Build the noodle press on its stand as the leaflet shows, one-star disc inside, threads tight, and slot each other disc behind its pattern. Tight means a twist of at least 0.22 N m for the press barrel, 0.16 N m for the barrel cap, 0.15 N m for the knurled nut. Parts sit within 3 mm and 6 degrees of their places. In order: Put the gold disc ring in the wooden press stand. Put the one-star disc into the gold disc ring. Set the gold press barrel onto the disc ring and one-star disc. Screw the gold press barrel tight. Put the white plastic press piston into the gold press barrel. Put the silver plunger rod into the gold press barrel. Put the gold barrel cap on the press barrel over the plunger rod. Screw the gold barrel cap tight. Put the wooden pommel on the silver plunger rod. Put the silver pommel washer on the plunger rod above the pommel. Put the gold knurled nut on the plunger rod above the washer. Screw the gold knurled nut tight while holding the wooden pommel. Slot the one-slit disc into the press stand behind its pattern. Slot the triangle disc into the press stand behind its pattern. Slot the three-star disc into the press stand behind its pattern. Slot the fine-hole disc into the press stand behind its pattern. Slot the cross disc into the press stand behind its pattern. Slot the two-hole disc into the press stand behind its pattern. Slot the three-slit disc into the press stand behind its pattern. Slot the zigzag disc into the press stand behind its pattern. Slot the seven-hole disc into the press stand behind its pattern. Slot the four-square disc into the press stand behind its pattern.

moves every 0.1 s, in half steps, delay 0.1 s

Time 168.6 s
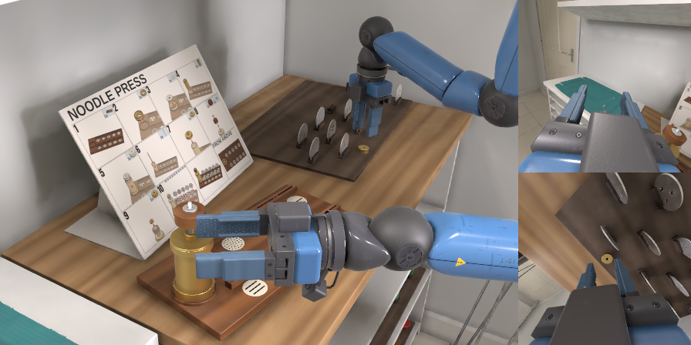C531 R562654556500600499442501582037e614607497 L481601375400500491491500600063e619605387

R503542506501498499500
R501522501
hold
hold
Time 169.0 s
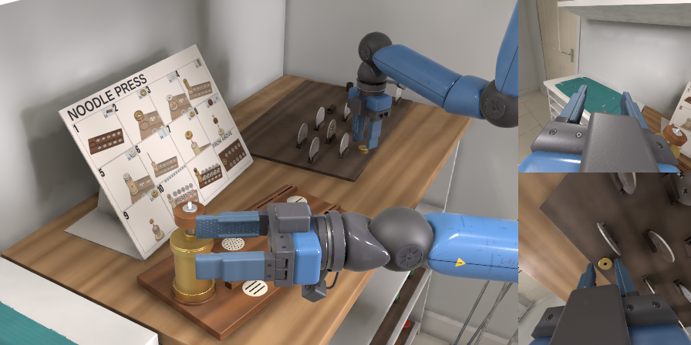C531 R563661557500600499441501581037e615607497 L481601375400500491491500600063e619605387

hold
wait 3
R500510500
R500518500
R500522500
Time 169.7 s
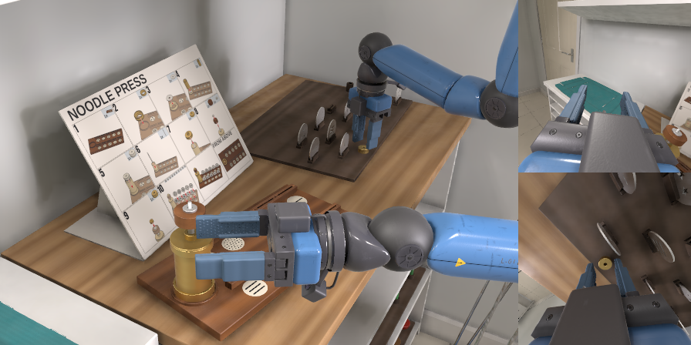C531 R563662557500600500441500581037e615607497 L481601375400500491491500600063e619605387

R500520500
R500510500
hold
R500500500
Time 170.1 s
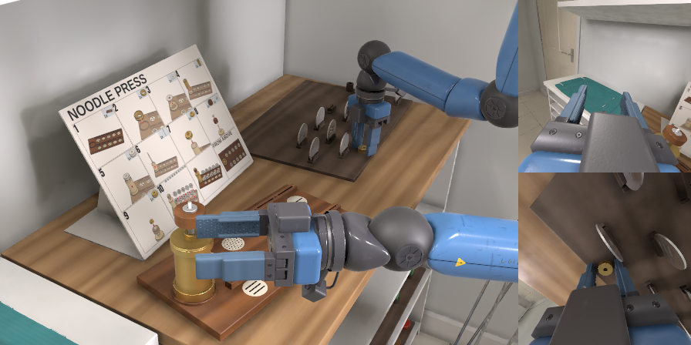C531 R563666557500600499441501581037e615607497 L481601375400500491491500600063e619605387

R500500500500500500477
hold
hold
hold
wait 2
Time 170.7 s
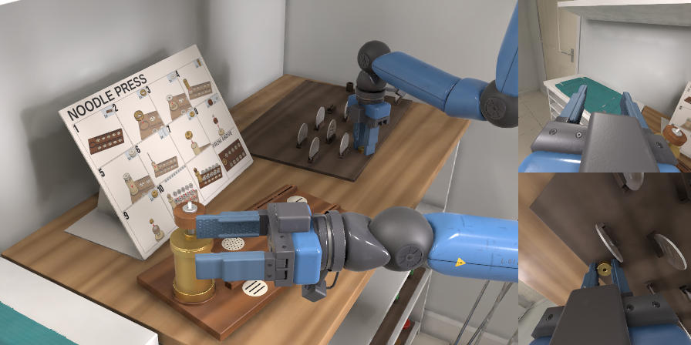C531 R563666557500600500441500581025e615607497 L481601375400500491491500600063e619605387

hold
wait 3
R500470500 L497514527500506500500
R499440499 L494532560500516500500
R497426494500496500500 L495554604500526500500
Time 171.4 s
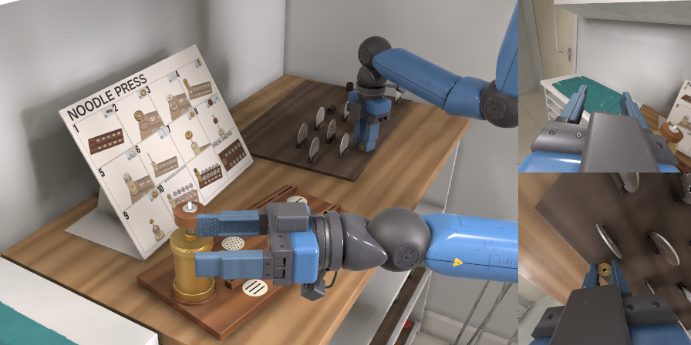C531 R563663557500600500441500581024e615607497 L481602378400500493493500600063e619605386

R492426490501494501500 L498572639500534500500
R487430485504490504500 L506582657500538500500
R482436478507486507500 L513580655500536500500
R476440470509480508500 L513562625499530499500
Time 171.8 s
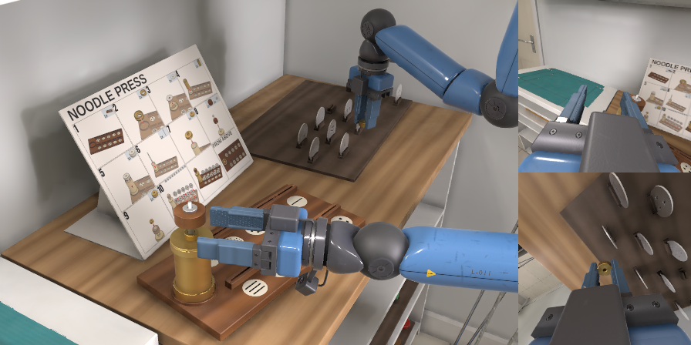C531 R561647555498600502437498578024e615607497 L480617404401500516516500599063e617606383

R471444460508476510500 L509542589499520499500
R462450444508468510500 L504522549500512500500
R450456430509458511500 L497506521
R441464416509450508500 L486500509
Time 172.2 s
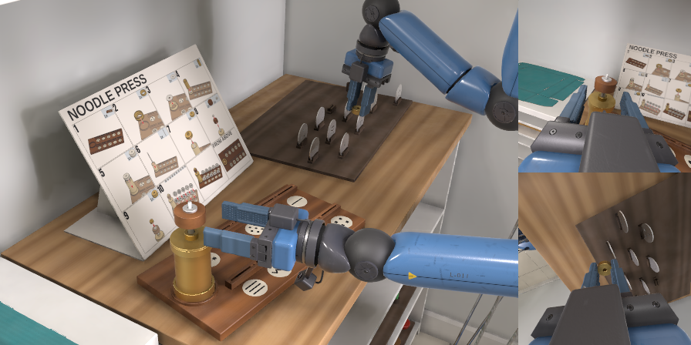C531 R553634544490599508422487561024e616607494 L482627424405500531531500595063e612607382

R435476405506444505500 L479498508
R430484399504440504500 L472500510
R430484396504440504500 L468500511
R430484396503440503500 L468500511
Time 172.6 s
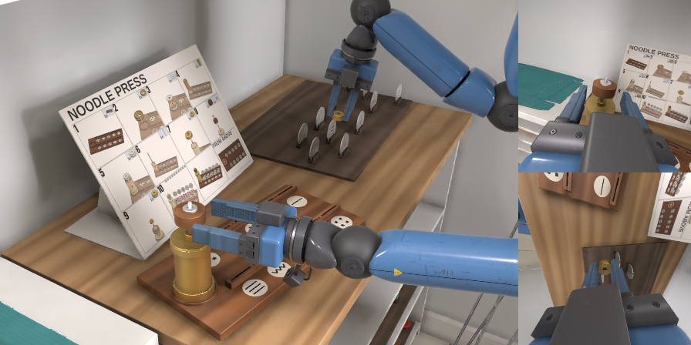C531 R538628523482598508404481522024e616607493 L477627426405500531531500595063e607607383

R430484396503438503500 L474500508
R431486394503438503500 L479498508
R431486394504438504500 L485500505500500500467
R431484394504440501500 L492498503
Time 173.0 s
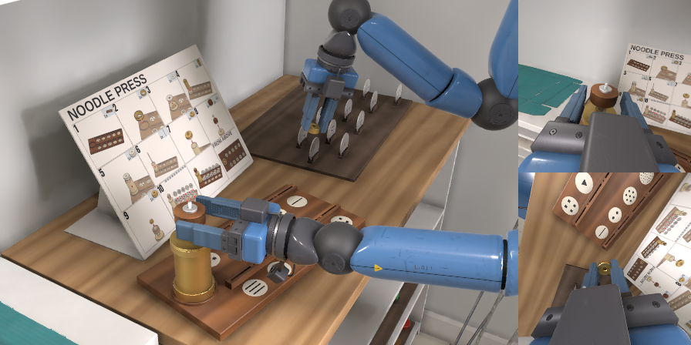C531 R523625500478598502405480476024e607606493 L471627428405500531531500595063e601607385

R431484394506440497500 L497500500
R431484394507438498500
R431484394507438498500
R433486396507440495500
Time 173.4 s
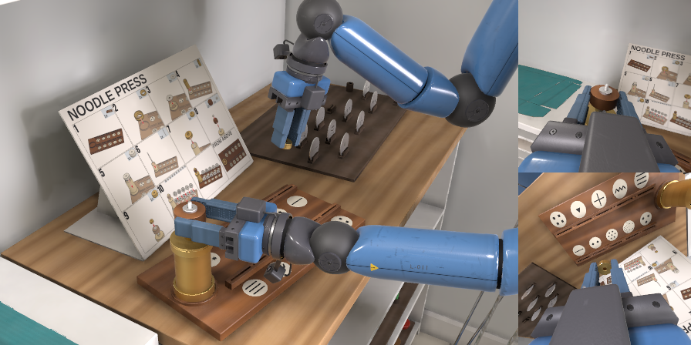C531 R510622480479598498422482440024e592603488 L470627428405500531531500595049e600607385

R434484397508440491500
R434484397509440490500
R433484396508438488500
R434484397507438490500
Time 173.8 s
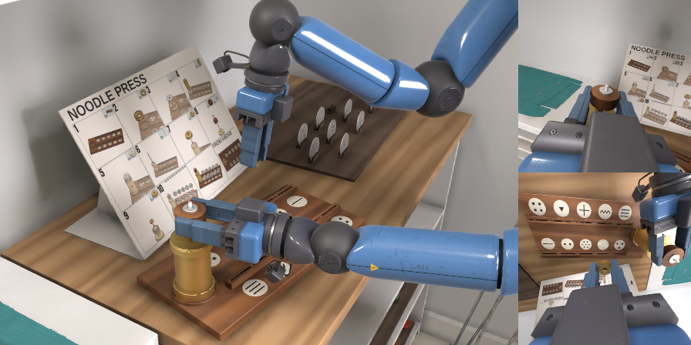C531 R496619457487599497456492411024e574594478 L470627428405500531531500595047e600607385

R437484400507440490500
R442484409507446490500 L501500501
R450486422504454490500 L501502501
R465500446503468494500 L501506501
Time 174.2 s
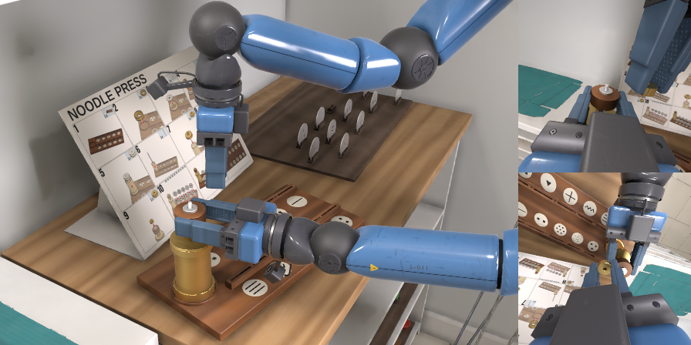C531 R481616433498600500503500400024e556576465 L470627428405499531531500595047e600607385

R480514474501482499500 L501510501
R492514490 L501512501
R496506499499498501500 L501514501
L500514500498500496500
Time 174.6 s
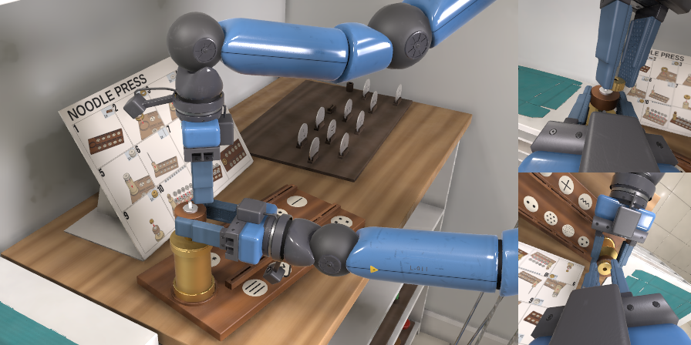C531 R478617428500600500515500401024e550566460 L470627428405498531531500595047e599607386

hold
hold
hold
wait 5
R494500500
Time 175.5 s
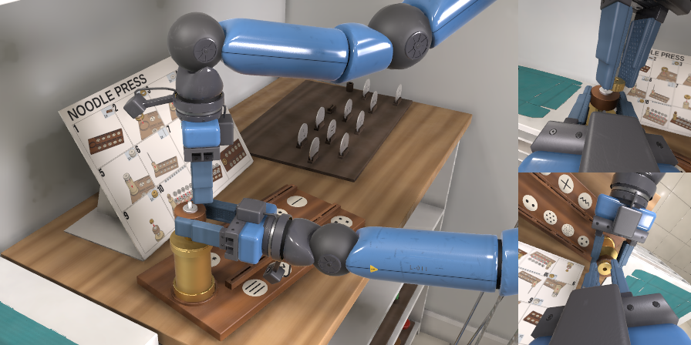C531 R478618428500600500515500401024e550566460 L470627428405498531531500595047e599607386

hold
hold
hold
R497502500
R493502499
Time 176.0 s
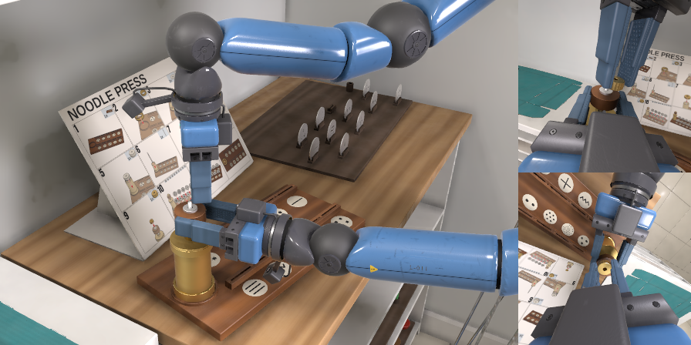C531 R477617428500600500515500401024e550565460 L470627428405498531531500595047e599607386

R487502499
R487502499
R487502499
R487500499
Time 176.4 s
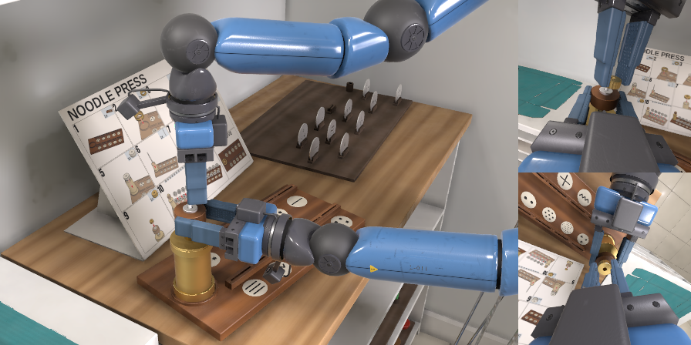C531 R475618428500600500515500401024e548563460 L470627428405498531531500595047e599607386

R487500499
R487502499
R490504499
R493506499
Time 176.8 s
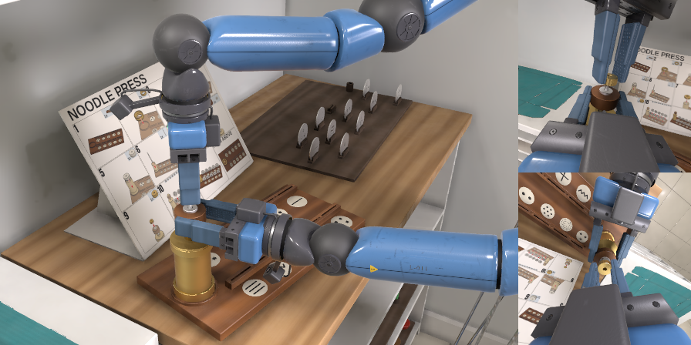C531 R473618427500600500515500401024e546559459 L470627428405498531531500595047e599607386

R494508500
R497510500
R499514501
R499518501
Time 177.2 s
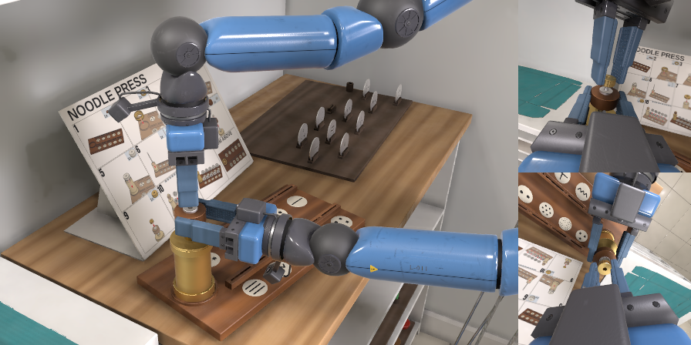C531 R472619427500600500515500401024e545557459 L470627428405498531531500595047e599607386

R497502500 L497502500500500500500
hold
hold
hold
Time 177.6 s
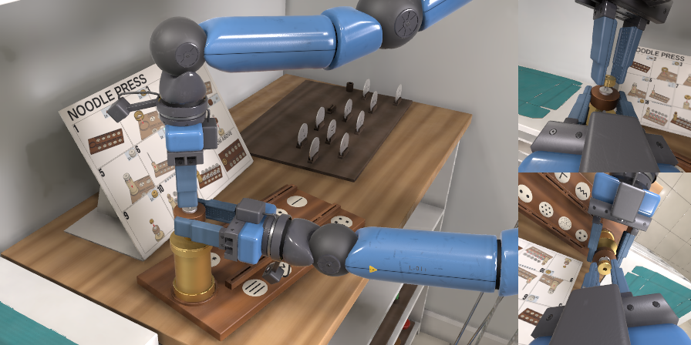C531 R472619427500600500515500401024e545557459 L470627428405498531531500595047e599607386

hold
hold
R500494500
R500488500
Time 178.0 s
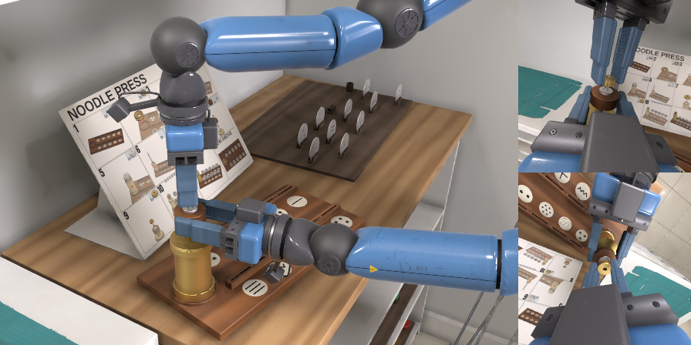C531 R472619427500600500515500401024e545557459 L470627428405498531531500595047e599607386

R500490500
hold
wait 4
R500498500
hold
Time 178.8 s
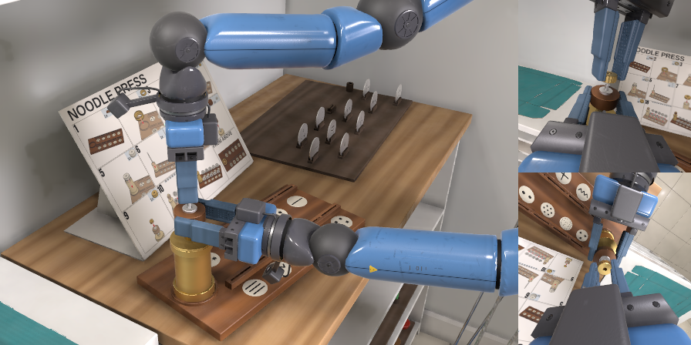C531 R472617427500600500515500401024e546558459 L470627428405498531531500595047e599607386

hold
hold
R516492503
R531486504
